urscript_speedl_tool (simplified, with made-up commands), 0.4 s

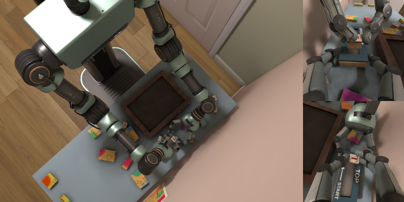R 103 1280 34, 49 74 45, 81 -21 -54, 15, tips 0 -17 145, 12 11 144, -12 20 147. L 116 1333 43, -61 50 -61, -71 0 71, 59, tips 0 39 145, 12 -36 147, -12 -38 146. Base. Camera 1361, 0 99 17, 100 0 0

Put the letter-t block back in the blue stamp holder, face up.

right: speedl(in_tool([-0.022, -0.009, 0.024, -0.07, -0.02, -0.06]), a=5)
right: rq_move(254)
right: set_thumb([0.000, 0.000, 0.000])
right: set_index([0.000, 0.000, 0.000])
right: set_middle([0.000, 0.000, 0.000])
left: speedl(in_tool([0.000, 0.000, 0.000, 0.00, 0.00, 0.00]), a=5)
left: rq_move(165)
left: set_thumb([0.000, 0.000, 0.000])
left: set_index([0.000, 0.000, 0.000])
left: set_middle([0.000, 0.000, 0.000])
set_base([0.000, 0.000, 0.000])
